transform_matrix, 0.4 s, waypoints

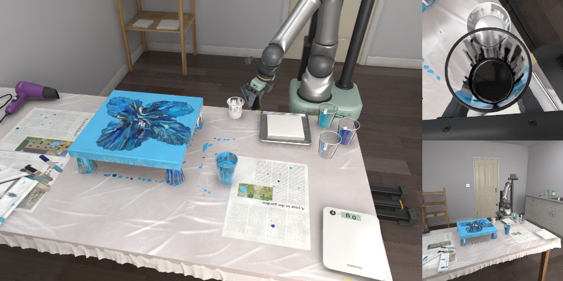R 294 -272 125, -12 -23 -97, -88 47 0, 56. Base. Camera 1460 -231 883, -75 -15 -65, -18 98 -1
matrix: -0.454 -0.883 -0.121 0.294 -0.852 0.470 -0.233 -0.272 0.262 -0.003 -0.965 0.125; gripper: 0.056
base: 0.000 0.000 0.000

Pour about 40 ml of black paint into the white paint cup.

matrix: -0.469 -0.883 -0.009 0.291 -0.883 0.469 -0.013 -0.277 0.016 0.002 -1.000 0.111; gripper: 0.051
